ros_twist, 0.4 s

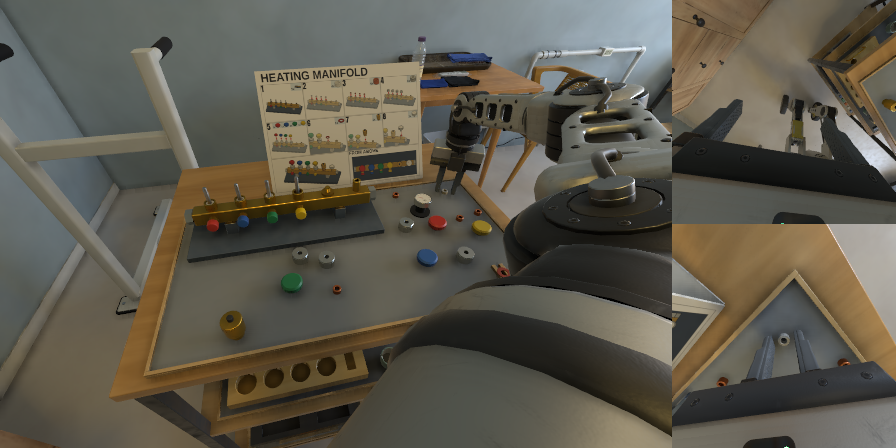R 306 -700 825, 0 0 -100, -91 -42 0, 28. L 364 275 1073, 0 0 -100, 0 -100 0, 110. Base. Head -47 43. Camera 97 -60 1269, 50 -53 -69, -73 -69 0

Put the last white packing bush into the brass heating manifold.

right_twist: {linear: {x: 0.001, y: 0.001, z: -0.005}, angular: {x: 0.00, y: 0.00, z: 0.00}}
right_gripper: {position: 0.013}
left_twist: {linear: {x: 0.000, y: 0.000, z: 0.000}, angular: {x: 0.00, y: 0.00, z: 0.00}}
left_gripper: {position: 0.110}
cmd_vel: {linear: {x: 0.000, y: 0.000}, angular: {z: 0.000}}
head: {pan: 0.00, tilt: 0.00}
